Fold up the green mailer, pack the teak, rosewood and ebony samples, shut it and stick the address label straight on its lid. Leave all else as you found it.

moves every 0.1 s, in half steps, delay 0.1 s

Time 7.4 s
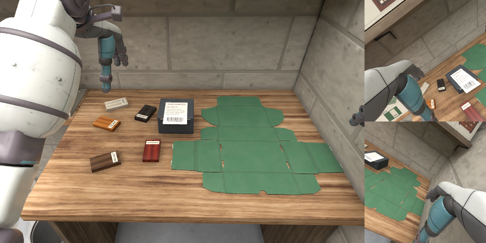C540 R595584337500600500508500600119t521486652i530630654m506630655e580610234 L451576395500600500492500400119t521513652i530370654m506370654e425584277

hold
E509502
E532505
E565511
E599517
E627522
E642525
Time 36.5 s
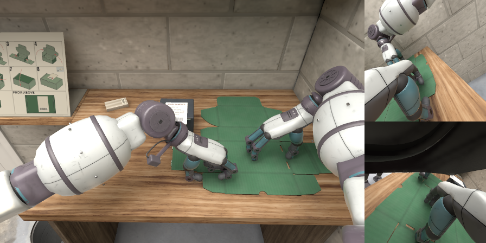C540 R563632371500600500400500501085t521505653i530610655m506610654e557571271 L517637352514599500401514502025t524474633i525411635m508445593e391596296

L526506500500500493500t500500501
L522500500499500479500t500498500
Rt501502500i500503500m501503501 L514496500498500468500t499496500
Rm500504502 L506492501500500460500
Ri500504501 L506490501499500458500t498494498
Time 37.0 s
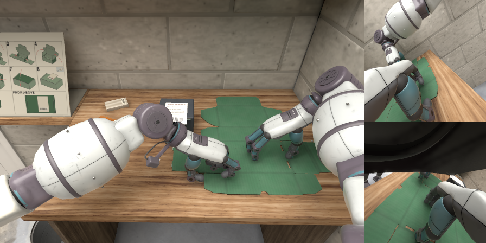C540 R563632371500600500400500501083t521505653i530608654m506609654e557571271 L519635352527596500404527502030t526478635i525411635m508445593e388600290

Ri500505501m500504502 L507486500498500456500t498492497
L510482501499500458500
Rm500505501 L517476501500500469500t498491496
Rt500499500i500505499m500505501 L530468502500500481500t498491497
Rm500506501 L544468503500500493500t498492498e521490515
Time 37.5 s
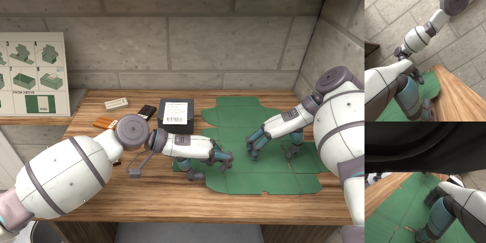C540 R564632371500600501400500501082t522506653i530609655m506609655e557571271 L519628352555584500416555501026t525475632i525411635m508445593e386605282

L550482501499502503500t498494499e514476536
L548500500499502517500t498498502e516468551
L540518500499500529500t500503503i500502500
Rt499500500 L533522500500500533500t501507505i500501500
Rm500505502 L529516498501500531500t501503502i500504499m500500498
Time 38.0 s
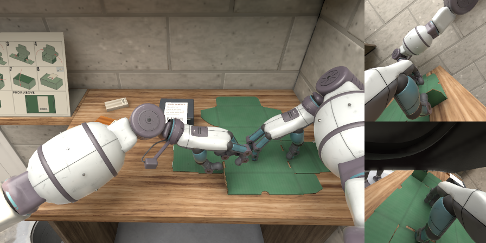C540 R564632371500600501400500502085t522506653i530611655m506610654e558572271 L529626351544590500410544501019t523468631i525412635m508445593e391598294

L525506498499500529500t501495500i501507498m500501496
Rm500505502 L524508497499500529500t501493499i501508498
Ri500502500 L524510501500500526500t501490497i501509497m500500496
L527514502502500525500m500500496
L527516502502500525500t501493499i501505499m500500496
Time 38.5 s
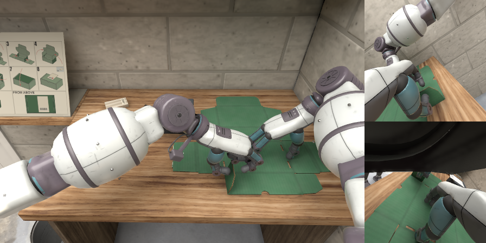C540 R564632371500600501400500502085t522506653i530611655m506610654e557572271 L534628351520598500402520501009t525463631i527422632m508446588e401591301

Ri499502500m500506502 L525512498501500523500t500497501i500501501m500500496
Ri499501500 L505510497506500517500t500500502i500499503m500500497
L482506497512500511500m500499499
Rt498499501 L466502498514500508500t500500501i500500501m500500502
L466500498515500505500t500498500i500502500m500500503
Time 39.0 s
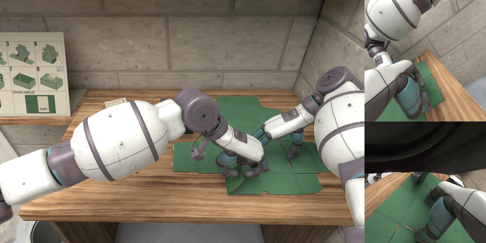C540 R564632371500600501400500501085t522506653i530611655m506610654e557572271 L534630350505600506400504502005t525460632i527423634m508446583e402588304

Rm500506502 L467502497516500506500m500500503
Ri499501500 L472502497516500506500t500497500i500503500
Rt498499499 L481502500t500497500i500503500
Rm499507502 Lt500497499i500503499
Lt500496499i501504499m500500499
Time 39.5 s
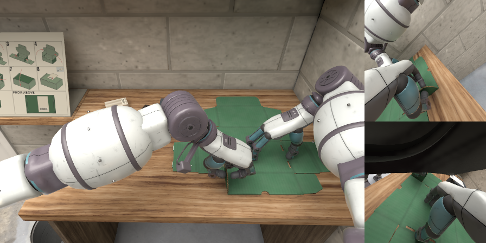C540 R564632371501600501400501502085t521505654i530611655m506610654e557572270 L526629349501598518400501502000t525457632i527427634m508446586e396590303

Ri500500499m500508502 Lt500496499i501504499m500500498
Lt500496499
L502504503t500495499i500504499m500500498
Rt500501500i500500501 Lt500495499i500504499m500500498
Lt500495499i500505499m500499497
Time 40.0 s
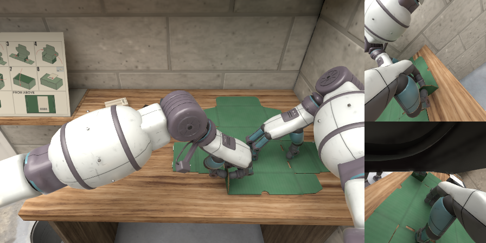C540 R564632371501600501400501502085t521505653i530611654m506610654e557572270 L526629349501598518400501502000t525452631i528431633m509446584e396590304

Ri500499501 Lt501494498i501506498
Rm499508502 Lt501493497i501507497m500500499
Lt501492497i501508497
Lt501492496
Rt501501500i501498500 Lt501491496i502509496
Rm499509502 Lt501490495i502510495
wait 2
L500496526489500502500t501489494i502511494m500499499
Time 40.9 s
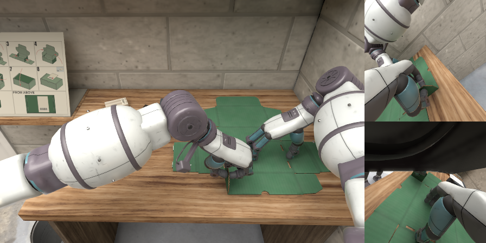C540 R564632371500600501400500501085t521505653i530611655m506610654e557572270 L527629349501598518400501502000t525451632i528432634m509445582e396590304

Ri501497500 L501486549478500502500
L501486568471498502500t501488494i502512494m500500498
Rt501501500 L504496569469500500500t501487493i502513493m500500498
L502508570469500500500
L501520568469500500500
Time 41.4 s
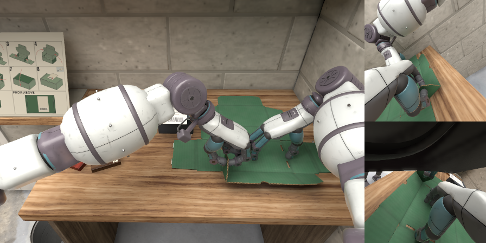C540 R564632371501600502400500502084t522506653i530611654m505611654e557572270 L527626359500600497400500502000t525451632i530433634m509444579e405581311

L500534564471500502500
Rt499500500m501508502 L498542553473500503500
L498534534484500501500
Rt499499500i500497501m502508503
hold
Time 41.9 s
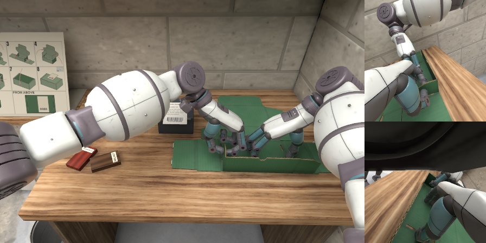C540 R564632371500600502400500502084t522506653i530611654m505611654e557572270 L527631370500597476400501501000t524451632i532433634m509444579e417574314

hold
Rt499499500m502508502 Lt503487493
R498530494i499498500
R499514487 L497508502503500501500
R497500476t500502500i499499500m502502501 L496504498504500500500
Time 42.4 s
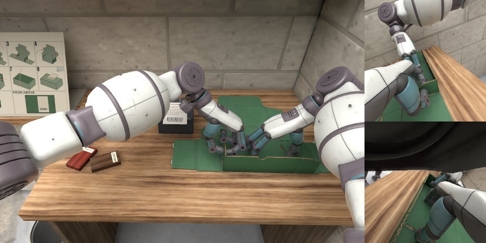C540 R564632371500600502400500502085t521505653i530610655m505611655e558573269 L527631370500597476400500501000t525451632i532433634m509444579e416575314

R494496473496500493500t500501500i500502500m501501500 L497500492506502501500
R496498474498504497500t500507501i500498500m500496499 L498496489506502501500
R495498477500508500500t501515500i500491500m500493499 L500496488506502501500
R494504475499508503500t501518500i500489500m500493499 L499500487504500500500
R494506475498508504500t500496500i500502500m500500499 L497502473503500501500
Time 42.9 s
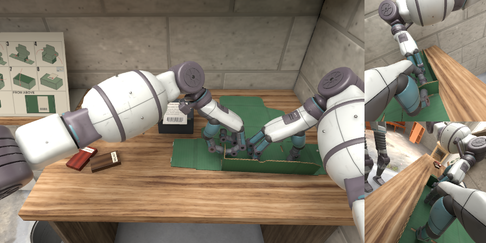C540 R562630365502600501400502506070t522516654i530604655m506609655e560579261 L527629368500598482400500502000t525451632i532434634m509444579e412577313

R494506473498506504500t499493500i500503500m500499500 L495506458
R495506463499506503500t499494499i500500499m500496500 L496508446500502500500
R495506451i500497499 L496508438
R494506442i500501500m500499500 L495508437t504487494e468524483
R496504441498500501500i500500501m500498500 L496510441
